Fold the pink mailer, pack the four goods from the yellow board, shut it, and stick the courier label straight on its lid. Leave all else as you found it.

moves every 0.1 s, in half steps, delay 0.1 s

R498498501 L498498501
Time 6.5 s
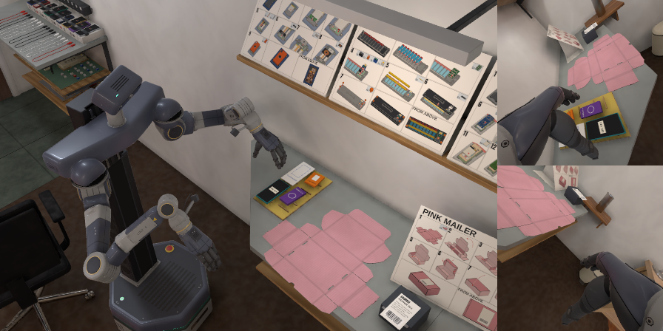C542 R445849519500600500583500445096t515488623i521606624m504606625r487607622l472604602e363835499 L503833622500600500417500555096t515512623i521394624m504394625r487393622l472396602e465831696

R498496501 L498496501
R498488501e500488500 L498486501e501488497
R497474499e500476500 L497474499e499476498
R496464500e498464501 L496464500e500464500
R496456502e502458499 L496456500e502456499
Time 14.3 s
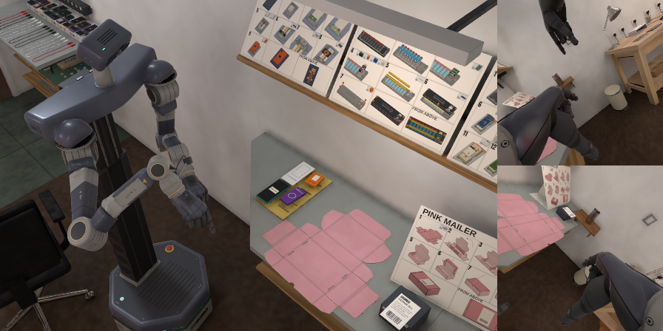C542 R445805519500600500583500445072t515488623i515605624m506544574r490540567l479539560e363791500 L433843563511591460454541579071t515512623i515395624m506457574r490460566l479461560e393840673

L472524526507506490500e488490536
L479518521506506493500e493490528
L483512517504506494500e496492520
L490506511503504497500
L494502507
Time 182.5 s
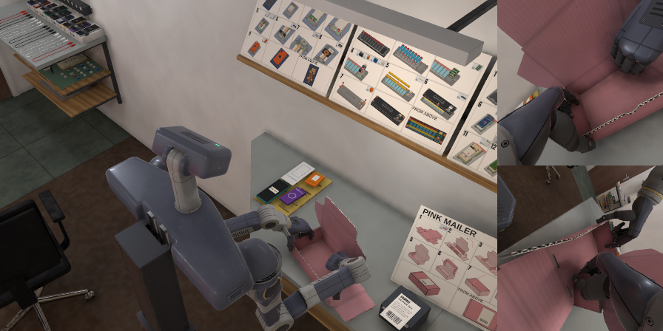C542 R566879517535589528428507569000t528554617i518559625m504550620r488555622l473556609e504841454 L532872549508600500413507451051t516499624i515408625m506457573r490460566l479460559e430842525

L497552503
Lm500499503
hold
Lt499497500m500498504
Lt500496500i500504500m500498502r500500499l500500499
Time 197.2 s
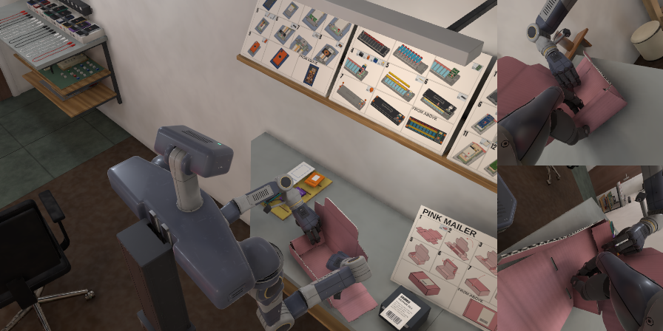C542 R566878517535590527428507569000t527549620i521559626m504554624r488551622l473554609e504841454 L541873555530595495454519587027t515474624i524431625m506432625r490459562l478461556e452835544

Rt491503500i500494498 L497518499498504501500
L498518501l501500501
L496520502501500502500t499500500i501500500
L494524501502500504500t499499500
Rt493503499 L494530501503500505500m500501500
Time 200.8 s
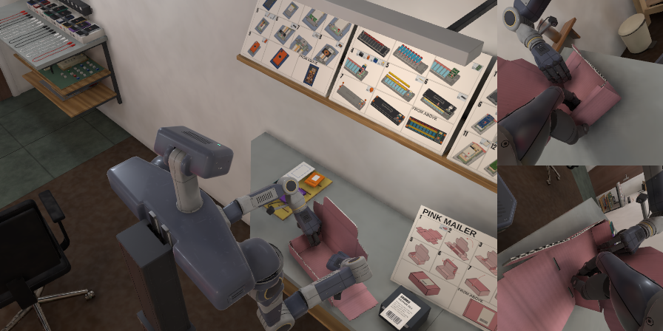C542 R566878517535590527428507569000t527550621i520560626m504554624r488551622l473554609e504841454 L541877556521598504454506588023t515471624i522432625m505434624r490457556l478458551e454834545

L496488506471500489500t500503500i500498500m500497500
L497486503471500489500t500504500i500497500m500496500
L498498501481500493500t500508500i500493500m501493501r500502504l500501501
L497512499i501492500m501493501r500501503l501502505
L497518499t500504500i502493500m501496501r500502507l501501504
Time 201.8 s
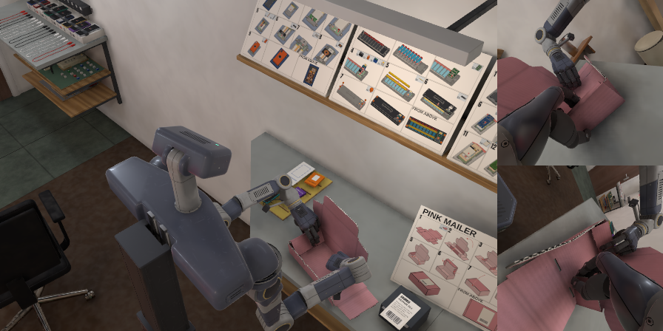C542 R566878517535590527428507569000t525548621i520560626m504554624r488551622l473554609e504841454 L541876557532593484456529585042t514481624i524423625m506425625r490458559l479461559e454833547

Lr500501509l500500501
L496538495i500504500r500502509
Li500505500m501502500r500501510
Lr500501511
Lm500501500r500501511
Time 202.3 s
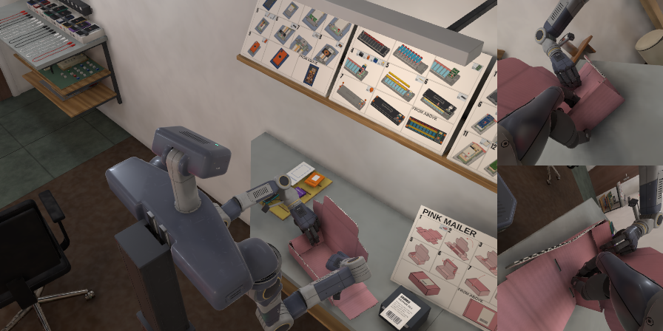C542 R566878517535590527428507569000t525548621i520560626m504554624r488551622l473554609e504841454 L541876557533593485456530585041t514481624i524424626m507426625r490459561l478461560e454833547

Li499505500r500501512
Lr500500513
Lr500500514
Li499506499
Lr499499513
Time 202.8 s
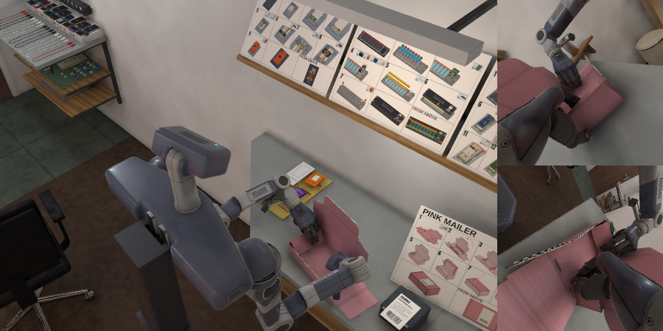C542 R566878517535590527428507569000t525548621i520560626m504554624r488551622l473554609e504841454 L540875557534593484456530585041t514481624i524425626m506426625r491462565l478461560e454833547

hold
L498544492501502513500i500506499m500501500r499498510
L498546492505502515500t501498500i500504499r500498502
L496548491t501492499i500506499m500504499r500498500l501500499
L496550491503504516500t501488498i499508498m500506498r500499498l501500497
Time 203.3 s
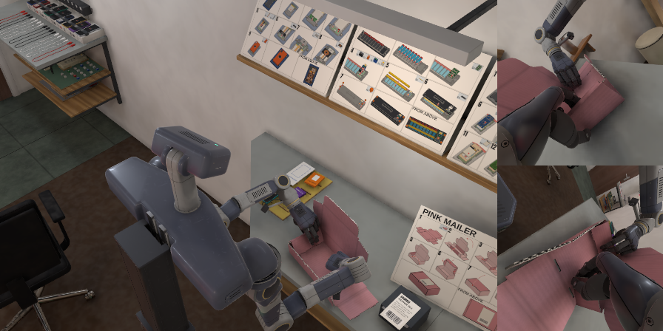C542 R566878517535590527428507569000t525548621i520560626m504554624r488551622l473554609e504841454 L541875557533593487456528585037t515479624i524426625m506427625r490460563l479461559e453834547

L492550493503502516500t501485497i499510498m500507498r500499498
L490550493503502516500r500499498l501500497
L489550494503502516500t501489498i499509499m500506499r500499499l501499498
Lm500506499l501499498
Lt501489497i499508499r500500501l500500498
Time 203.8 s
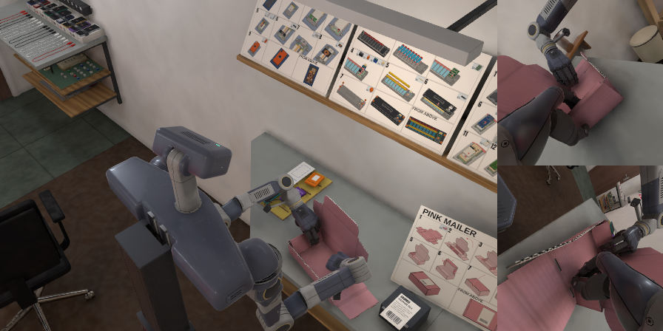C542 R566878517535590527428507569000t525548621i520560627m504554624r488551622l473554609e504841454 L541876557529595491455521587025t516472623i523431625m506433623r490457555l479460555e454833547

Ll500500498
L487548495497500508500r500500501l500500498
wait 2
Lt501490498i500507499l500499498
hold
L485548496497500508500
hold
Lt501492498i499506499m500502500r500501500l500499500
Rt499517491i500486495m500497499 L488540497496498506500i500505499
Rt501530481i499478491m500493497 L489526496497496503500t500494499
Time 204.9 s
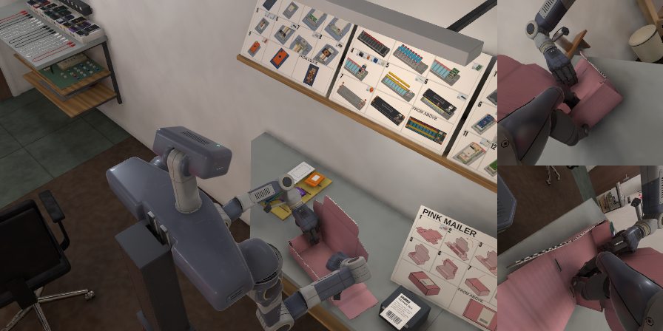C542 R566878517535590527428507569000t525548621i520560626m504554624r488551622l473554609e504841454 L541876557528596492455521587024t515472623i523432625m506433624r489456555l478459551e454833547

Rt502534475i499475488m501492496 L491514495498494501500t500497500i500502500m500501500
Rt502531477i501474488 L494500496497492499500t500499500i499500500m500500499r500500501l500501500
Rt501528479m501492496 L497488497498490496500t501501500i500498500m500499500r500499500
Rt499527480i500472487m500493497 L498476496499492494500t501499500i500501500m500501500r500499500
Rm500494497 L500468496493494490500t500501500i500500499m500501500
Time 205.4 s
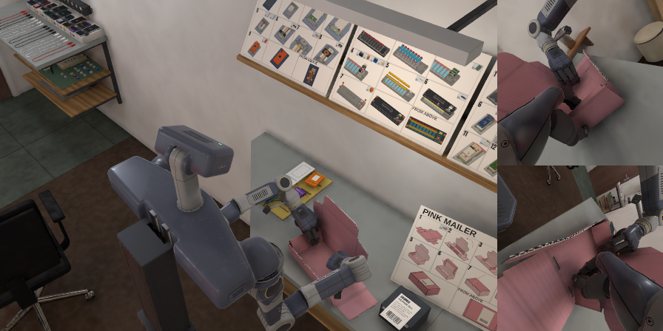C542 R566878518534590527427507568000t528555618i519560626m505551622r488551622l473554609e504841454 L541875557530595493450522584027t515473623i523430625m507431624r489456556l477459551e451836544

L499472498483496488500i500501500
Ri500472487m500497498 L495476504477500484500t500510500i500491500m500491500r500502502l501500501
L491478513472500482500i500494501m500493501r500501503l502502503
L482480524470500483500t500511500i500492500m500490501r500503506l501501505
L476484533470500483500t500508501i500494500m500492501r500501504
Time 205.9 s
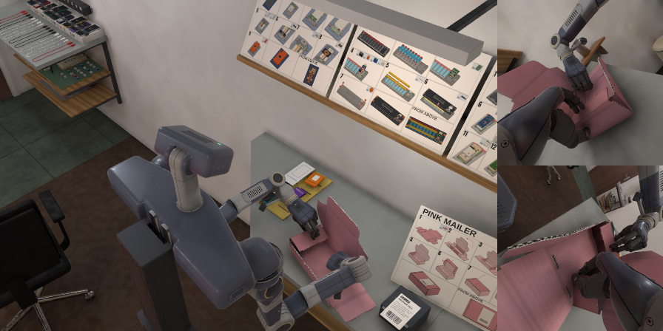C542 R566878517535590527428507569000t530556618i520560626m505549622r488551622l473554609e504841454 L540867558543587476452544576042t515482624i523424625m507425625r490457558l478461553e450836545

L466488531475500483500i500494500r500502505l500500502
Ri500471487m500499500l500499500 L455490521483500488500r500501505l501500502
L443496500491500495500r500502503
L434498478r500500502
L449500475r500500501l500500502
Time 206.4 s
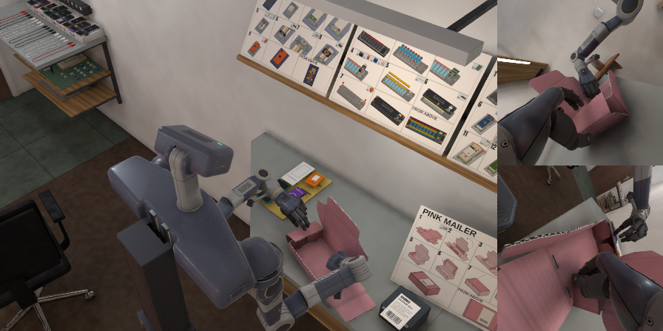C542 R566878517535590527428508569000t530556617i519560626m504549622r488551622l473553609e504841454 L528864562552577462458561567056t515489625i523418625m507418625r490460565l479461557e444838542

L476500487500502500500
hold
hold
hold
hold
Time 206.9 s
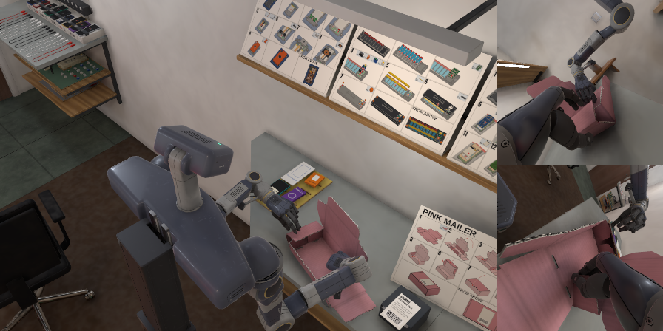C542 R566878517535590527428508569000t530556617i519560626m504549622r488551622l473553609e504841454 L524864560552577462459562567056t515489625i523418625m507418625r490460566l478461559e442839540

L502500495m500499500
L512502483499496507500
L525504473500494515500
L526504466506494517500
L523504465510496517500
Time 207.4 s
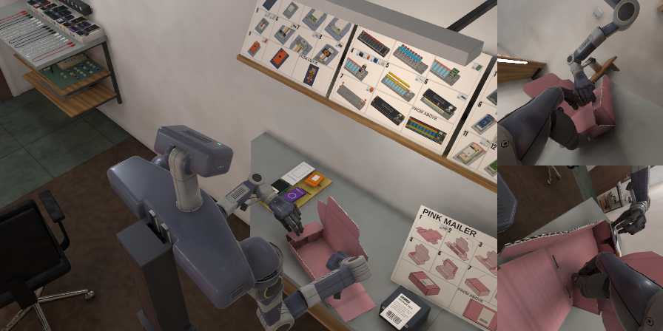C542 R566878517535590527428508569000t530557617i519560626m504549622r488551622l473553609e504841454 L527865556547580464452558566056t515489625i523418625m507418625r490460566l478461559e442839538

Rt495524482i500471486r500499500 L520506467514498520500t500495500i500502500m500502500r500500499
L517510470516496521500t500491500i500504500m500504500r500500497l501500497
Rt495524483i500471486m500497498 L514512478519496522500t500489499i500505500m500505499
L508512485519498522500t500494500i500502500m500502500r500500497
L505512491517500523500t501494499i500502500m499503499r500500497l501499498
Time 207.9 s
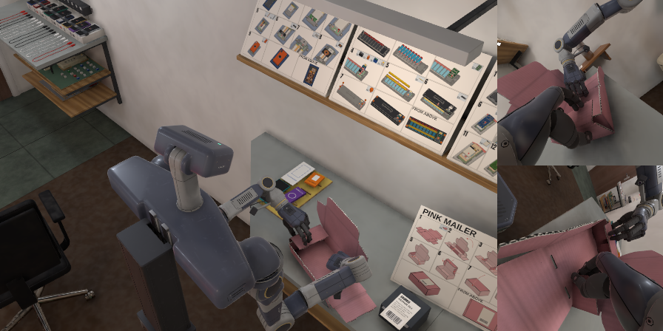C542 R566879517535590527428508569000t531557617i520559626m504547621r488551622l473553609e504841454 L532868549530593478440537572048t515483624i524421625m507420625r490460563l479461557e443839537

L503518497513498523500t501497500i500501500m499502500l501499498
L502520499509498520500t501495499i500505499m500505499r500500497l500500498
L500518500507496519500t500495499m500505500r500499498l500499498
Li500504500
L498502501t500498500
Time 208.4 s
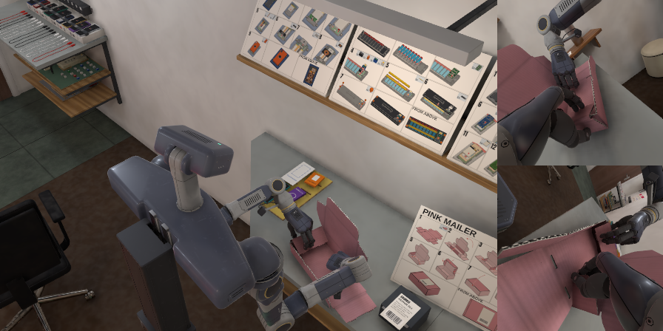C542 R566879517535590527428508569000t531557617i520559626m504547621r488551622l473553609e504841454 L532872549513598487434518573039t515478624i523425625m506423624r490460560l479460554e446838539

Lt500497500i500503500m500504500r500499499
Lt500496500
Li500503500m500505500r500499500
Lt500496500m500505499r500499500
Rt493524483i499470485 Lt500499500m500503499
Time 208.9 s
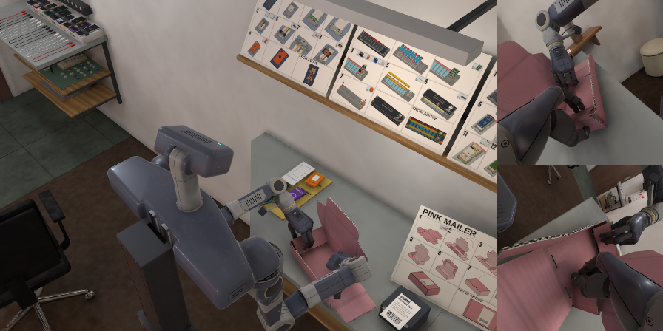C542 R566879517535590527428508569000t531557617i520559626m504547621r488550622l473553609e504841454 L532872549512598487434517573033t515476624i523429625m506426625r490458559l479459553e446838539

Lt500498500i500501500m500503500l500501501
Lr500500501
L497498499502496504500t500499500m500501500
L497498499505488511500r500500499l500499499
L497496499509484514500t500501500i500498500m500499499r500500499
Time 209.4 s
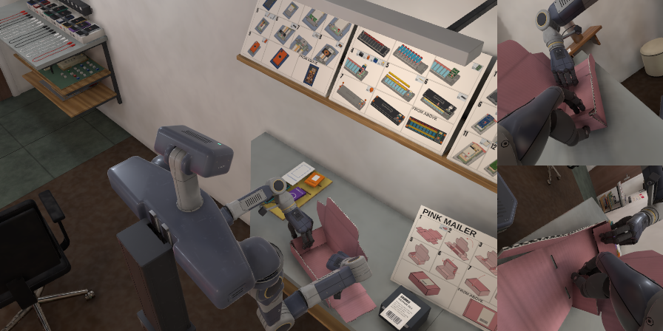C542 R566879517535590527428508569000t531557617i520559626m504547621r488550622l473553609e504841454 L531872550510599488431515571031t515475624i523430625m506427626r490458560l478460554e446838539

L496496500509482514500t500499500i500499500m500501499
L496496500506480513500t500501500i500499500m500500499
L495496498503478512500m500501500
Rt492523483 L493498499499476512500t500511500i500491500m500492500r500500502l500500501
L492498497496474511500t500508500i500492500r500501504l501501504
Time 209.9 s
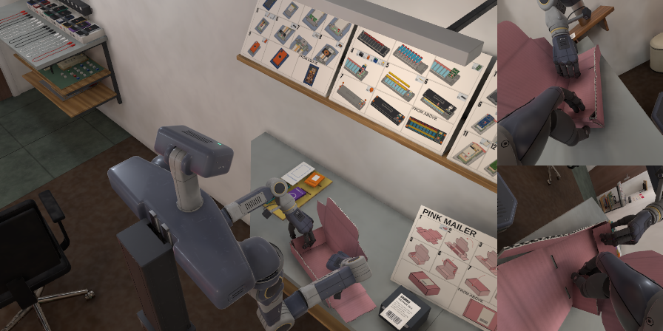C542 R566879517535590527428508569000t531557617i520559626m504547621r488550622l473553609e504841454 L530872550499600494418502557034t515476624i523429625m507424625r490458559l478459553e445839537

L492498497495474509500t500510500i500492500m499491499r500501505
L492496497497474508500i500496500m499493499r500502503l500500503
L493496494495474509500t500509500i500493500m499491499r500501503l500500502
L493496494495472509500t500505500i500497500m500494500
L493496494493466510500t500508500i500492500m500491500
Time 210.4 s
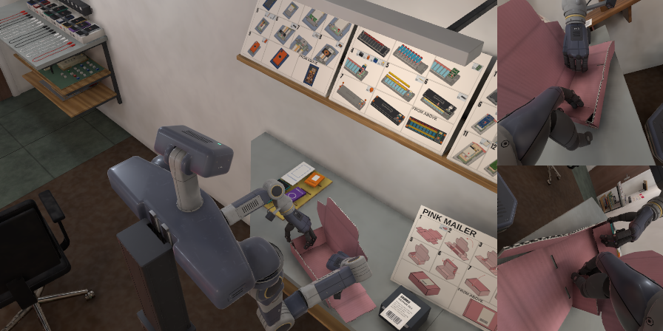C542 R566879517535590527428508569000t531557617i520559626m504547621r488551622l473553609e504841454 L528871549493599489407497537058t515488624i524418625m506412624r490460564l479460557e443840535

L494496492489458510500t500508500i500492500m500491500r500500501l500501501
L497496488485454507500m500492500
Rt491523484m500499500 L499498487483452506500t500501500i500499500m500500501
L500498487485452505500t500498500i500502500m500502500l500500501
L505498487486450502500m499504500
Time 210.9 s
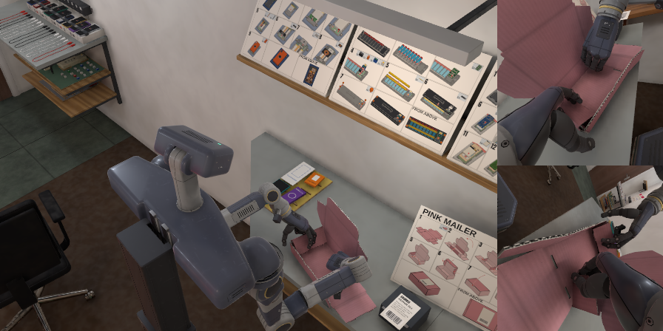C542 R566879517535590527428508569000t531557617i520559626m504547621r488550622l473553609e504841454 L528870545493596472401491494077t515497624i524409625m507400625r490460566l479461559e437842529

L508498488487450500500m499506500
L508498488488450499500m499506501
L504500489490462498500m499507501
L502500495m499506501
Lm500505500
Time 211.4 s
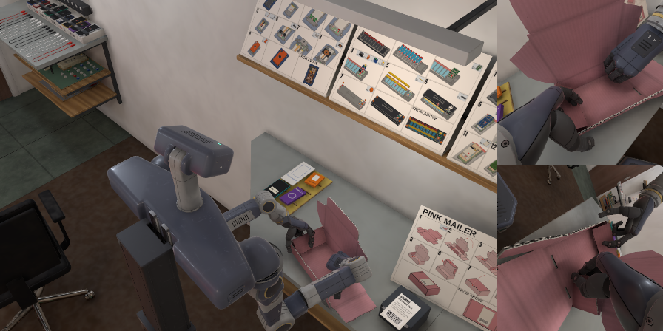C542 R566879517535590527428508569000t531557617i520559626m504547621r488550622l473553609e504841454 L530869542508592462411489456071t515496624i524411625m506408625r490460566l478461560e432842526

Lm500503500r499500500
hold
hold
Rt490523484i499469484 Lr500499501
Lt500498500i500501500m500501500
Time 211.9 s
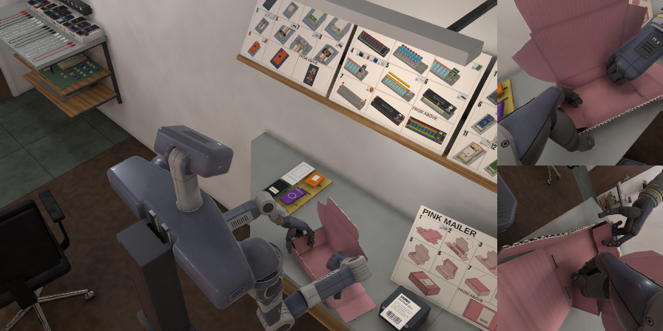C542 R566879517535590527428508569000t531557617i520559626m504547621r488550622l473553609e504841454 L530870542508592462411489456069t515495624i524411625m506411626r490460566l478460560e432842526

L499502498t500494500i500503500m500503499r500499499l501500499
Lt500493500i500504500r500500497l501500497
L498504496t500492500i500505500m500504499r500500497
L498506496i500504500m500504500r500500497
Lt500494500i500504500m500505500r500500497l500500498
Rt489522485 Lt500494500i500504500m500505500r500500497l500500498
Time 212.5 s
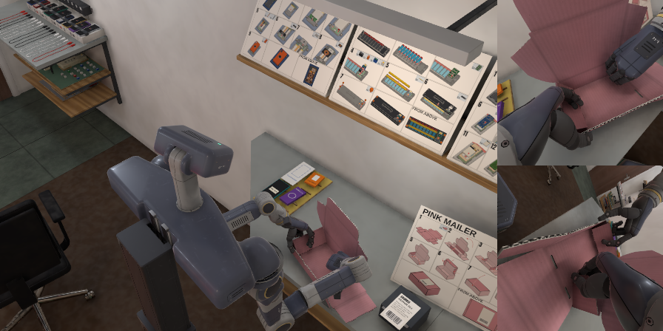C542 R566879517535590527428508569000t531557617i520559626m504547621r488550622l473553609e504841454 L531870542508592462411490456055t515487624i523417625m507416625r490460562l479460556e432842526

Li500504500m500505500l500500498
Lt500494500i500504500m499504500r500500497l500499498
Lt500494499i500504500m499504500l500499498
Lt500494499m499504500r500499498
Lt500494499i500503500m500504500l500499498
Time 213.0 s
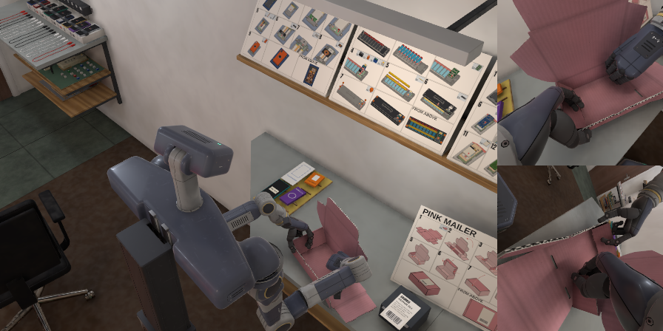C542 R566879517535590527428508569000t531557617i520559626m504547621r488551622l473553609e504841454 L530870542508592462411489457043t515480624i523423625m506422625r490459559l478459553e432842526

Li500503500m500504500r500499499
Lt500495500i500503500m500504500r500499499
Li500503500
Lt500495500i500503500m500503500
Lt500495500i500503500m500503500
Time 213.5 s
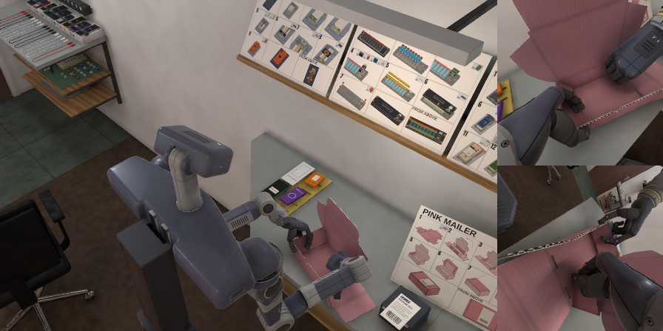C542 R566879517535590527428508569000t531557617i520559626m504547621r488550622l473553609e504841454 L530870542507592462411489457035t515477624i523428625m506426625r490458558l478459552e432842526

Lt500495499i500503499m500504499
Rt488522485 Lt500495499
Lt500497500i500501500m500502500l501501501
Lt500498500r500500501l501501502
Lt500499500i500499501m500500501r500500502l501501503
Lr500501503
Li500501500r500501503l500501502
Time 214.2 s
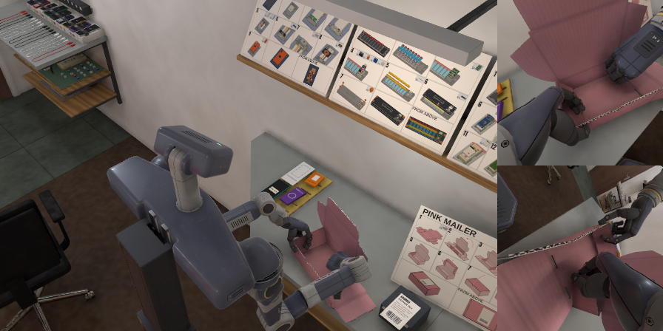C542 R566879517535590527428508569000t531556617i520559626m504547621r488550622l473553609e504841454 L530870542508592462411489456031t515475624i523429625m507430625r491459560l479460555e432842525

Li500501500r500501503l500501502
L499500498503500501500r499500503
L499500498510500507500l500500502
Rt487522485 L499500498518500511500r500500502
L500500496520500510500
L500504496520500510500r500500501
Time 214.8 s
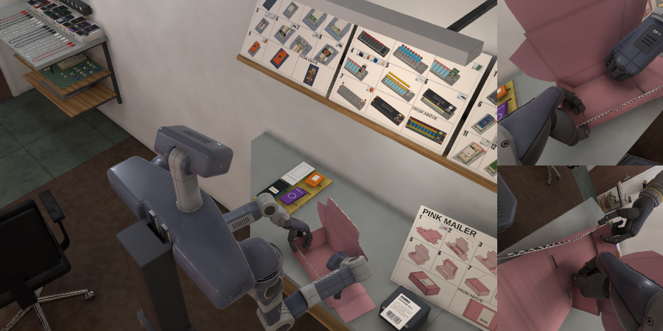C542 R566879517535590527428508569000t531557617i520559626m504547621r488550622l473553609e504841454 L530870542502596471411489455030t515475624i523430625m507429625r490460563l478461557e434842526

L500508496520500510500l501500501
L499510494519500509500
L497512495518500509500r500500501
L498514496516500510500
L497518497516500510500
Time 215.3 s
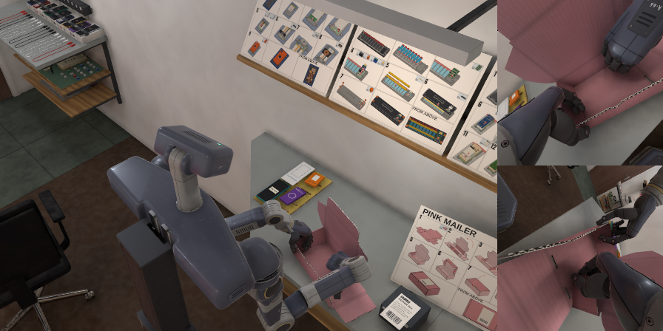C542 R566879517535590526428508569000t531556617i520559626m504547621r488550622l473553609e504841454 L530872542494599489413490453030t515475624i523430625m507429625r490460564l479461558e436842527

L497518497516502510500
L497516497
Rt486522485i499468483
hold
hold
hold
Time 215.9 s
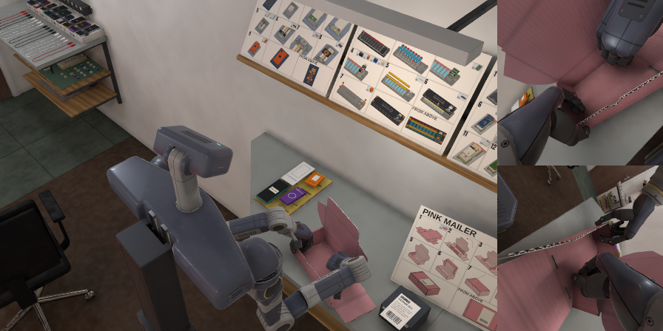C542 R566879517535590527428508569000t531556617i520559626m504547621r488550622l473553609e504841454 L530873543490599499413491452030t515475624i523430625m507430625r491460564l479461558e437842527

L495514498503500505500
L495514498507500510500
L495514498508500512500
L495514498508502512500
L493512499510502511500
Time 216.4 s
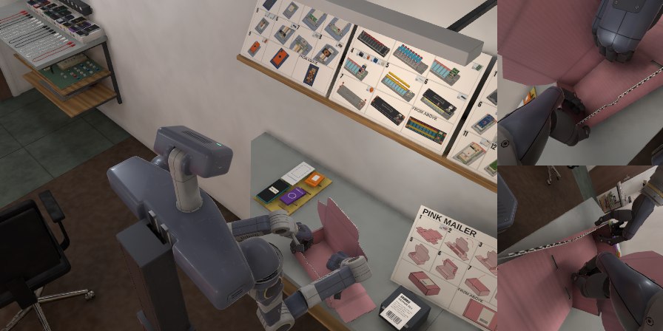C542 R566879517535590527428508569000t531556617i520559626m504547621r488550622l473553609e504841454 L530874543484598508413489451030t515475624i523430625m507429625r491460564l479461558e440842528

L494512501510500511500
L494512501510500511500t500503500i500498500m499499500
Rt485522485 L494512501510500513500t500500501i500499500m499501500
L494510501510500513500t500502500i500498500m499499500
L494510501508500512500t500502500r499500502l500500501
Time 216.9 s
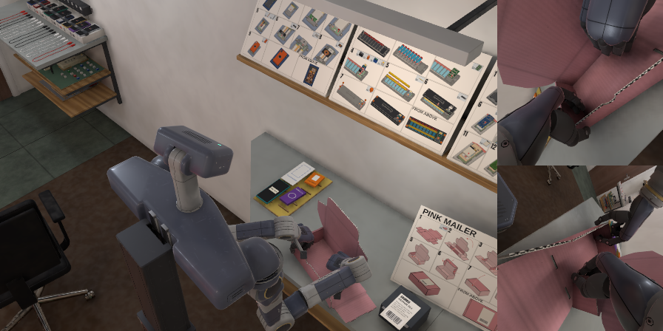C542 R566879517535590527428508569000t531556617i520559626m504547621r488550622l473553609e504841454 L529874544476595519414488450032t515476625i523429625m507428625r491460564l479461558e443841528

L494510501504502509500m499499500
Lr499500502
L496508500499500503500m498500501r499500502
hold
hold
R498500501500500500500t484521486 L498500501500500500500m498500500r499499501
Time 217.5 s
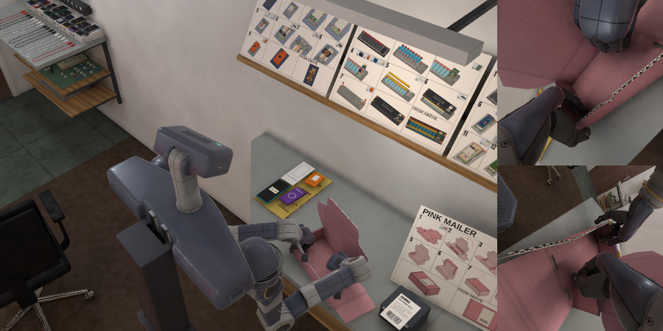C542 R566879517535590527428508569000t531556617i520559626m504547621r488550622l473553609e504841454 L529874544474594521414487450035t515478624i523428625m507427625r490460566l479461559e444841528

L498500501
hold
hold
R499500498
L496502502m500501500
R499498498 L495508503499500503500
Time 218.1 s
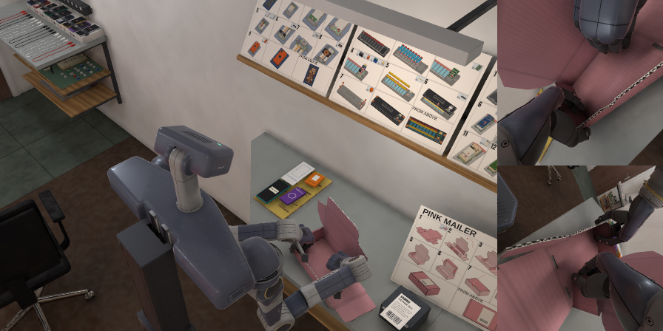C542 R566879517535590526428508568000t531556618i520559626m504547621r488550622l473553609e504841454 L529874544474594521414488450035t515478624i523428625m505427626r490460567l479461559e444841528

R499498498504500498500 L492510506497500503500r500500499
hold
L493512503
R499498503500502500500
Lr500499500
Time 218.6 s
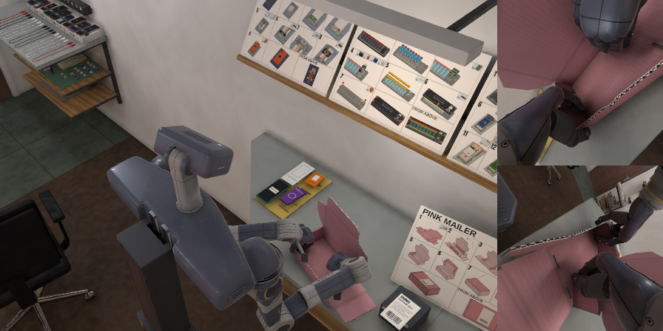C542 R566879517535590527428508569000t531556618i520559626m504547622r488550622l473553609e504841454 L529874544474594522414487450035t515478624i523428625m506428625r490460566l479461559e444841528

hold
Lm500500499
hold
R500500500
Rt483521486
L493510503498498501500
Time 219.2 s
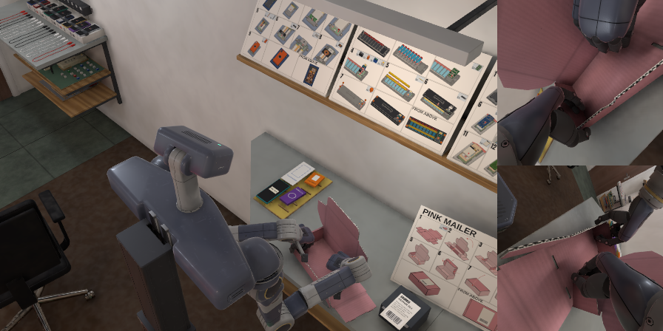C542 R566879517535590527428508569000t531556618i520559626m504547622r488550622l473553609e504841454 L529874544474594522414488450035t515478624i523428625m506428625r490460566l479461559e444841528

L493512503502498499500m501500501
L494514505505498497500
L494514505505498496500
L494516505505498496500
L494518505
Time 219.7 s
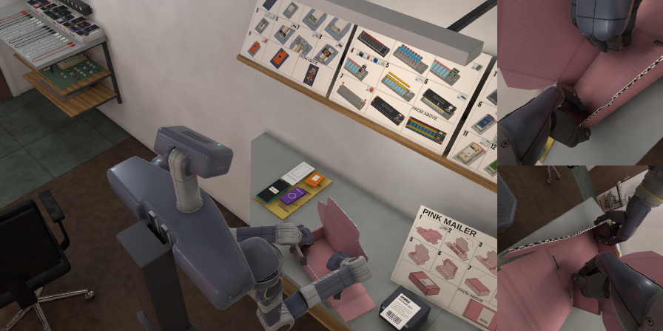C542 R566878517535590527428508569000t530556618i520559626m504547622r488550622l473553609e504841454 L529875545478594528414495449035t515479624i523428625m507429625r490459566l479461559e441841528

L493522503m499498501
L491524504
L491526504
Lr500501500
Lt500498500m499497500
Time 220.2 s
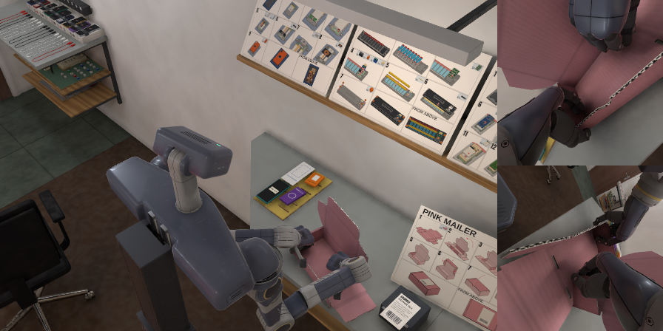C542 R566878517535590527428508569000t530556618i520559626m504547622r488550622l473553609e504841454 L530875545480593529414497449036t515480624i523428625m507429625r490460566l479461559e441841528

Rt482521486m501498498 Lm499496500
hold
Lt501498500m499496501
Rm500499500 Lt501498500r500499500
hold
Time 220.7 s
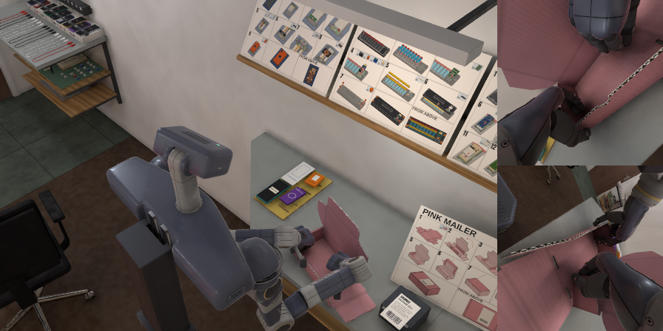C542 R566878517535590527428508569000t530556618i520559626m505548622r488550622l473553609e504841454 L530876545480593529414497449035t515479625i523428625m506429625r491460566l479461559e441841528

Lm499496502r499499500
hold
Lm500495502
L489526505
L489528505
L488532503r499500501
L486536504
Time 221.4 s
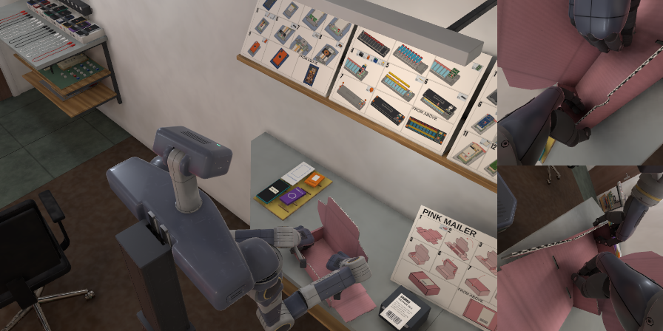C542 R566878517535590527428508569000t530556618i520559626m505548622r488550622l473553609e504841454 L530876545480593530414498449035t515479625i523428625m506428625r490460566l479461559e441841528

L486538504
hold
L486534504
L488528503
L488520503r499500500
L491514504
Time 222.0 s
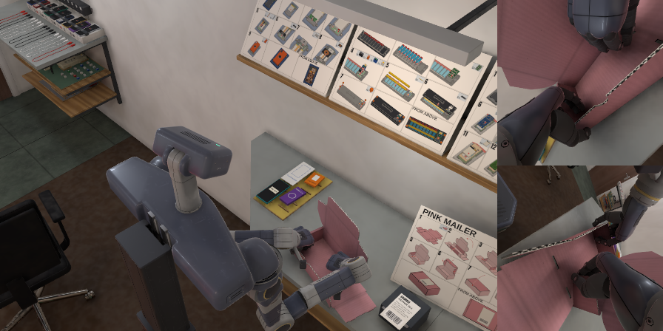C542 R566878517535590527428508569000t530556618i520559626m505548622r488550622l473553609e504841454 L530876545480593530414498449035t515478625i523428625m506427626r490460567l479461559e441841528

R499500507502498499500 L489508510t500500499
R494498525502494499500 L481508522495494504500t500501500
R487498543500490500500 L474508534497488503500m499498500
R486498551500490500500 L470508540497486503500r500500499
R486498551502490499500 L470508540497486503500m499499500
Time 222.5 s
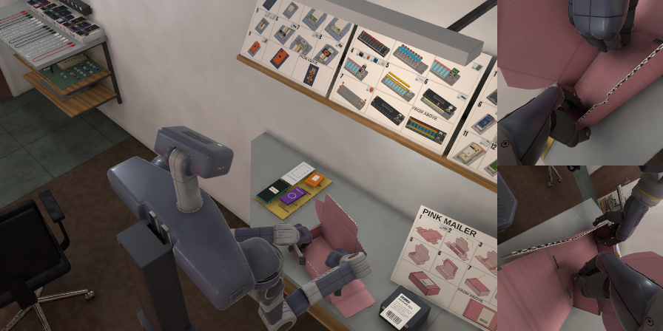C542 R565879523533590528424508565000t530556618i520559626m505548622r488550622l473553609e507840457 L527876549477593527417495445037t515479624i523428625m507426626r490460567l479461559e439842528

R486498551502488499500 L469508538496488502500
R486498551502488499500 L471508538498488501500m499500500
R488498550502490499500 L471510538498486501500
R489498543502492499500 L474508534498488501500m499501500
R493498523502494499500
